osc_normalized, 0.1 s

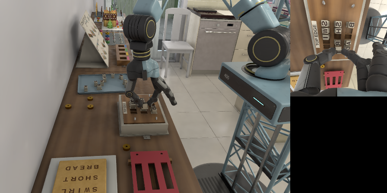R 527 -23 101, -13 0 -99, -99 9 12, 14, tips 0 -20 176, 30 107 170, 0 17 177, -30 105 171. Base. Camera 728 715 545, -23 -84 -48, -97 23 7

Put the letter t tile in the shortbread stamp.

[0.005, -0.004, -0.026, 0.010, -0.009, 0.000, 1.00, 0.000, 0.000, 0.000, 0.000, 0.000, 0.000, 0.000, 0.000, 0.000, 0.000, 0.000, 0.000, 0.000, 0.000, 0.000]
